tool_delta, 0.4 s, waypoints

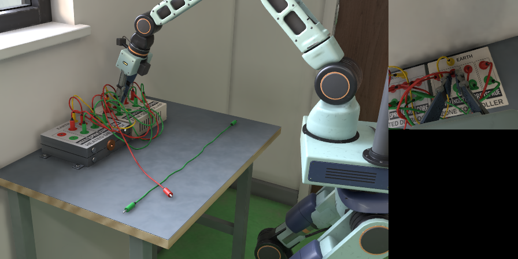R -224 550 1473, -36 92 17, 48 2 87, 13. Base. Camera 640, 1 40 92, 100 -3 0

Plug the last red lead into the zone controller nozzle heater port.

R500500500500500500515
